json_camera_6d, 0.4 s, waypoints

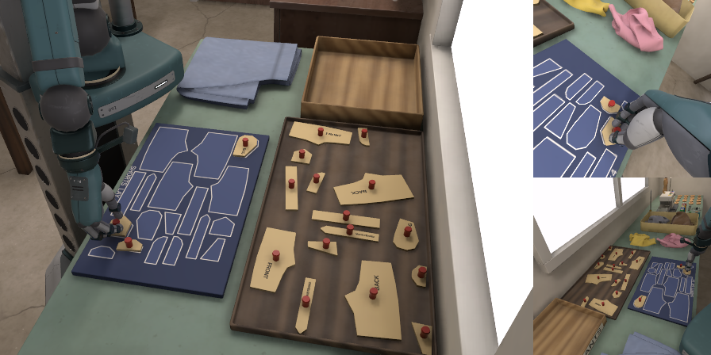R -277 79 952, 19 40 89, -18 91 -37, 9, tips 16 34 126, 24 57 126, 6 58 126. Base. Camera 738, 0 -74 -67
{"arm": {"position": [-0.277, 0.079, 0.952], "rotation": [0.965, 0.085, -0.247, -0.176, 0.911, -0.374], "gripper": 0.009, "thumb": [0.016, 0.034, 0.126], "index": [0.024, 0.057, 0.126], "middle": [0.006, 0.058, 0.126]}, "base": [0.000, 0.000, 0.000]}

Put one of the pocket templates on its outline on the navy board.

{"arm": {"position": [-0.276, 0.079, 0.952], "rotation": [0.967, 0.081, -0.241, -0.170, 0.911, -0.375], "gripper": 0.021, "thumb": [0.016, 0.029, 0.124], "index": [0.024, 0.065, 0.126], "middle": [0.007, 0.065, 0.125]}, "base": [0.000, 0.000, 0.000]}
